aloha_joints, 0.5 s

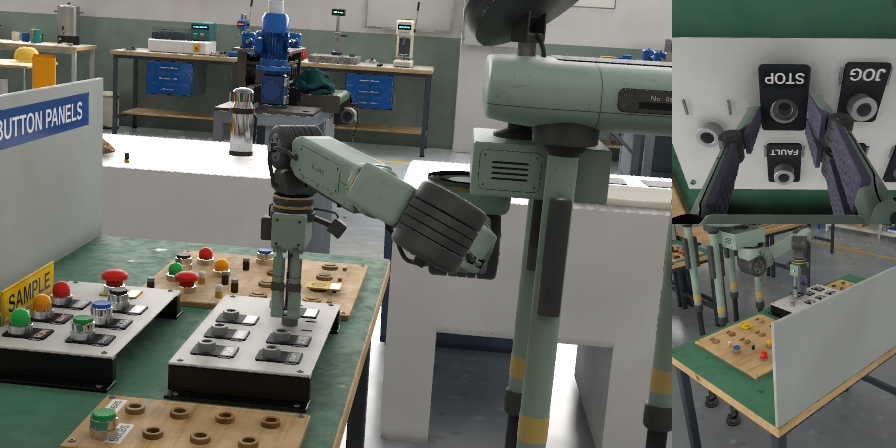R joints -89 103 65 140 63 95 125, 494 71 73, 0 0 -100, 0 100 0, 43. Torso joints 619. Base. Camera 253 1642 532, 11 -97 -20, -99 -12 6
[-1.550, 1.791, 1.138, 2.445, 1.095, 1.664, 2.173, 0.36, 0.619, 0.000, 0.000, 0.000]

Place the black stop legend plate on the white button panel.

[-1.551, 1.780, 1.161, 2.454, 1.119, 1.655, 2.172, 0.28, 0.619, 0.000, 0.000, 0.000]
